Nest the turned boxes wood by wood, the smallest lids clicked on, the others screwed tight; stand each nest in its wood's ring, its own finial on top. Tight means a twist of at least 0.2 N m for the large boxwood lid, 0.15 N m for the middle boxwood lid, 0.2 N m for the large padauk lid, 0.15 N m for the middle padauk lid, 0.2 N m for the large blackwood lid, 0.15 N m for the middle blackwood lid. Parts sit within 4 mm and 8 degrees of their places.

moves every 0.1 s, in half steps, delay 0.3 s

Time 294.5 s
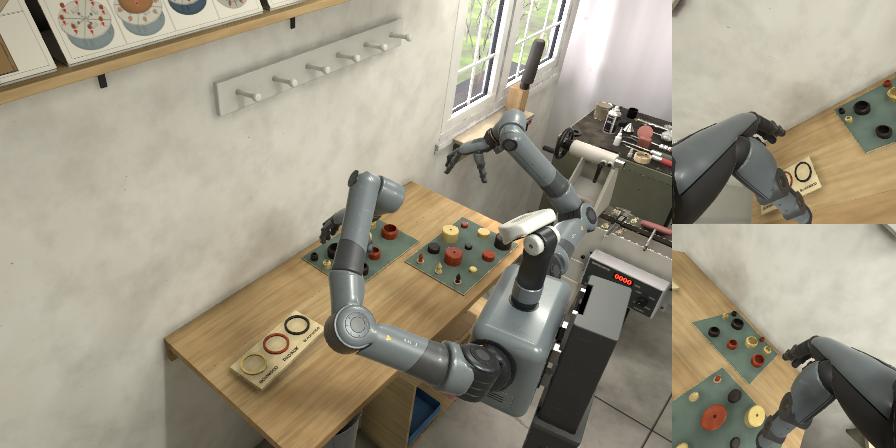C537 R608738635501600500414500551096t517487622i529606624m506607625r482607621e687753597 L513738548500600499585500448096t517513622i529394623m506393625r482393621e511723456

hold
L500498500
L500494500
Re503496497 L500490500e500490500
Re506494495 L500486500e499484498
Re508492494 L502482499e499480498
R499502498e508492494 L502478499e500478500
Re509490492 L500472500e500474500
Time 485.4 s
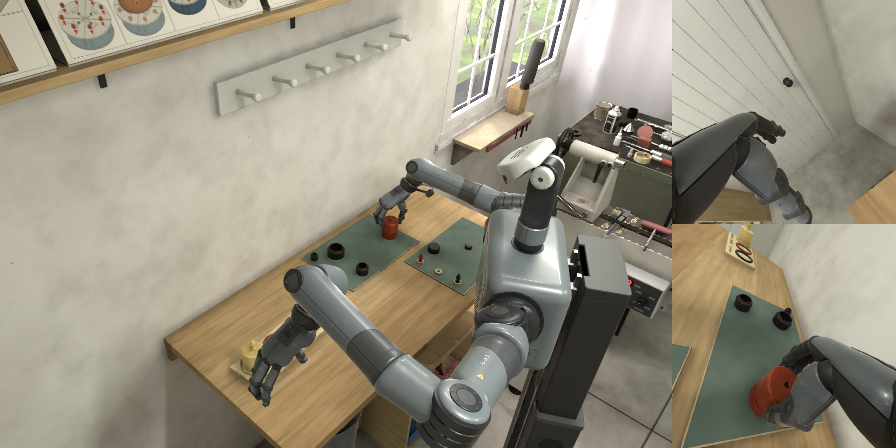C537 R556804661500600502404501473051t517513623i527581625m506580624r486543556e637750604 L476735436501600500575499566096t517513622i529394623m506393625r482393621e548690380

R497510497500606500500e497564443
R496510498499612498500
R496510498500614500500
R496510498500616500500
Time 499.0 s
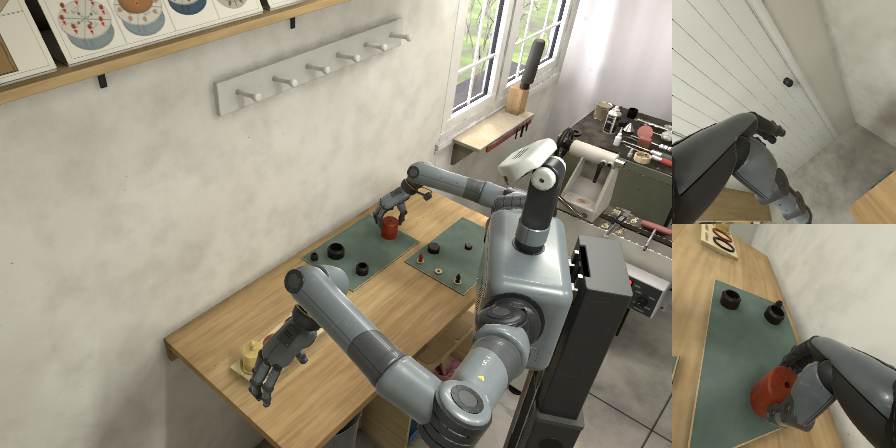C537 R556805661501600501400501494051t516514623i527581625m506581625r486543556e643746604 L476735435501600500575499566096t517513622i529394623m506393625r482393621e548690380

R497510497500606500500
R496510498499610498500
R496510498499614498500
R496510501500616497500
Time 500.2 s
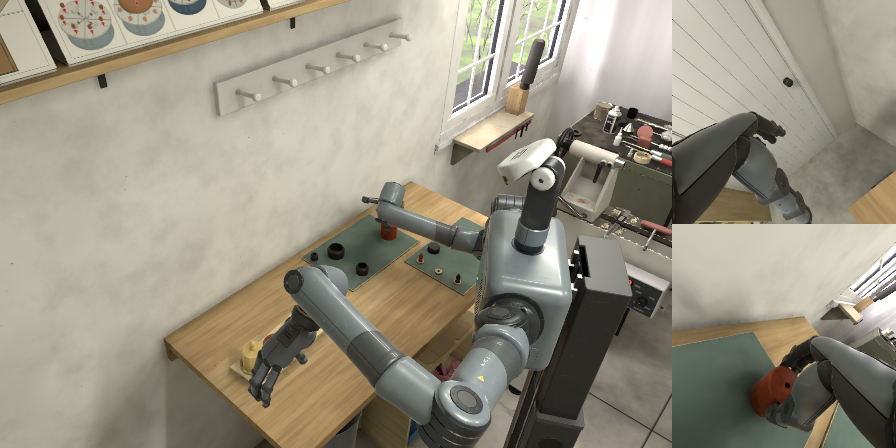C537 R555805661501600501528499596051t516514623i527581625m506581625r486543556e623772587 L476735435501600500575499566096t517513622i529394623m506393625r482393621e548690380

R503494500500410500500e594470511
R506496498498390501500
R506496498498386501500
R503496500500386503500
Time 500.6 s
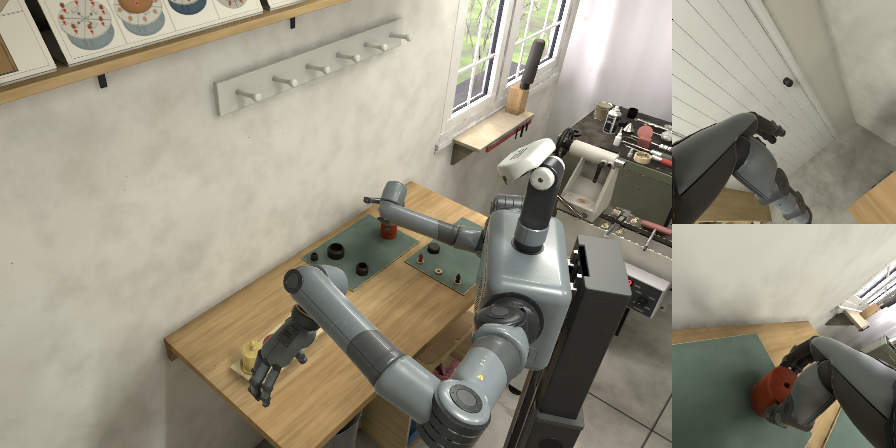C537 R555804661501600501513499599051t517514623i527581625m506581625r486543556e628771587 L476735435501600500575499566096t517513622i529394623m506393625r482393621e548690380

R501498502500388503500
R500496503500396503500
R501496502500402503500
R501496502498404501500
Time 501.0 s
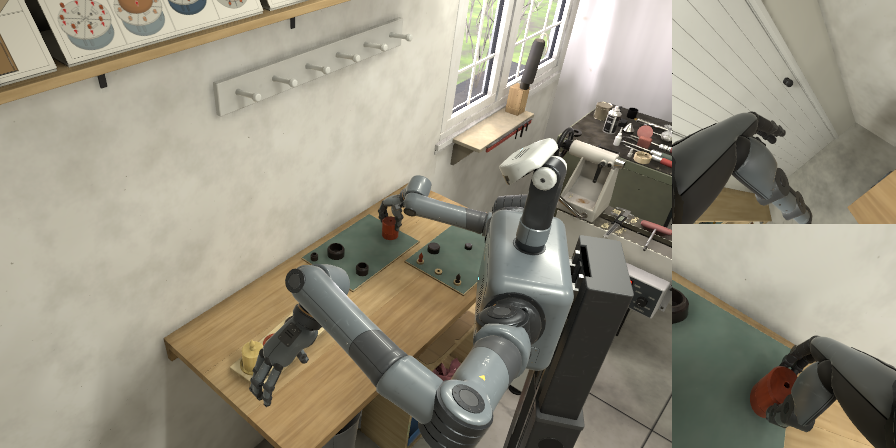C537 R556805660502600500434501575051t517514623i527581625m506581625r486543556e646760592 L477735435501600500575499566096t517513622i529394623m506393625r482393621e548690380

R500494503498404501500
R498498504500418503500
R497506503500454503500
R499512498498502501500
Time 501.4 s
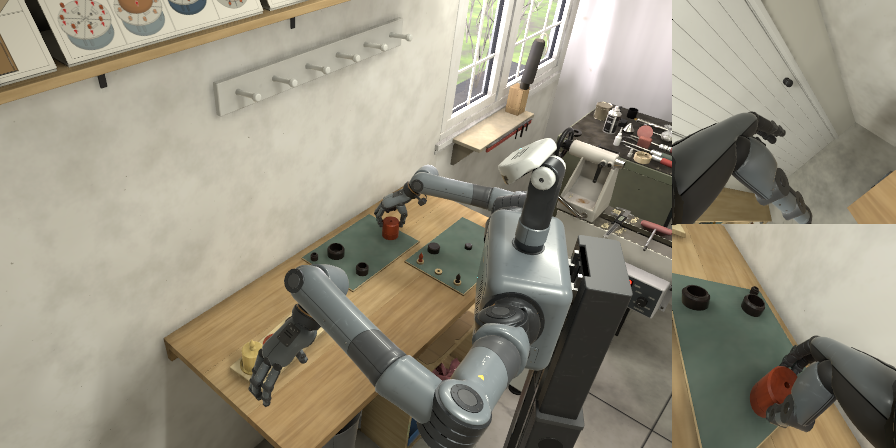C537 R556805661502600501400502509051t517514623i527581625m506581625r486543556e647746603 L476735435501600500575499566096t517513622i529394623m506393625r482393621e548690380

R502510496499554498500
R501510494499586498500e554532456
R501510494499596498500e545550445
R499510496500596500500e528552449
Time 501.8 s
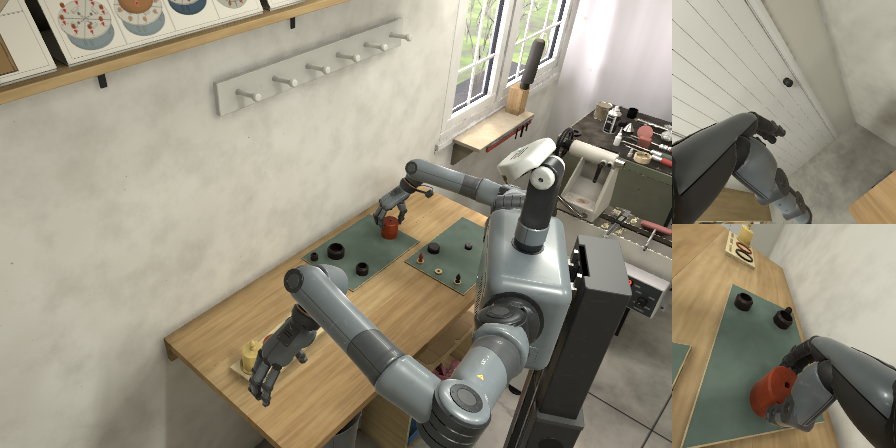C537 R556805661500600502402501481051t516513623i527581625m506581625r486543556e642745605 L476735435501600500575499566096t517513622i529394623m506393625r482393621e548690380

R497512497500600500500e504562448
R497510500500608500500
R497510500499614498500
R497510500499616498500
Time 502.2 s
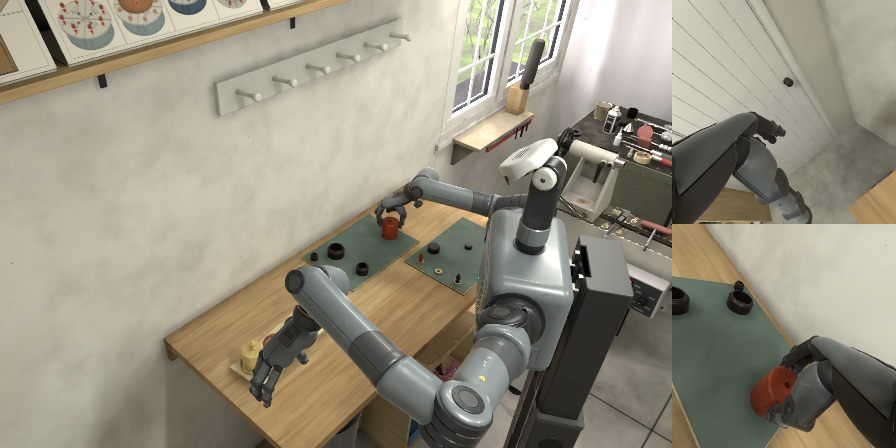C537 R556805660501600501409500541051t516513623i527581625m506581625r486543556e649753597 L476735435501600500575499566096t517513622i529394623m506393625r482393621e548690380

R496510501500616500500
R496510501502614499500
R494504499500586497500
R496496501499538498500
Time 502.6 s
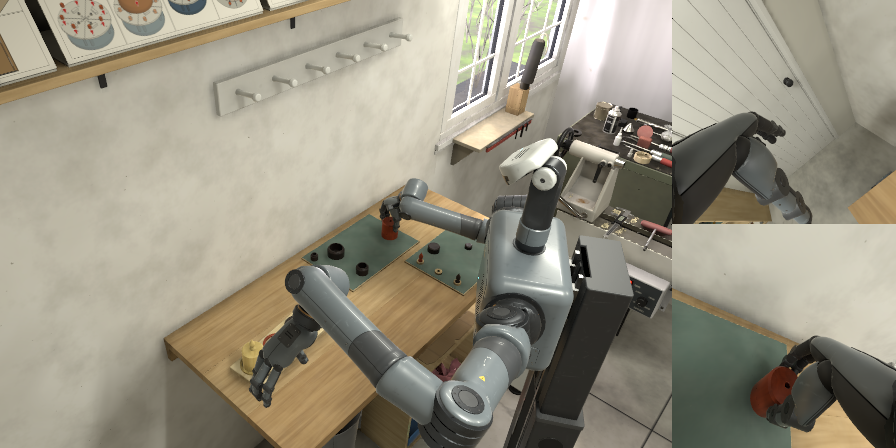C537 R556805661500600501469500595051t516513623i527581625m506581625r486543556e638768587 L476735435501600500575499566096t517513622i529394623m506393625r482393621e548690380

R500492500499480498500e523492507
R503494500500426500500e579480511
R506496498498396501500
R506494498498388501500
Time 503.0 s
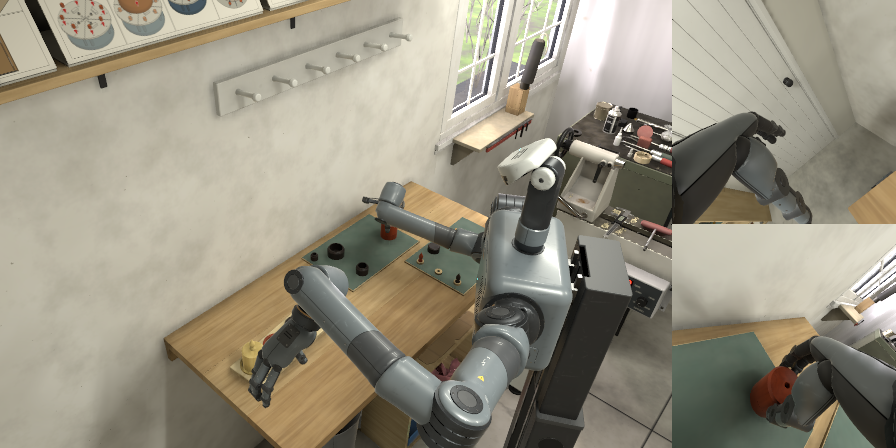C537 R555805661501600501527499596051t516513623i527581625m506581625r486543556e622774585 L476735435501600500575499566096t517513622i529394623m506393625r482393621e548690380

R502496499500386503500e585438529
R500498500500386503500
R501496502500390503500
R503496503500398503500
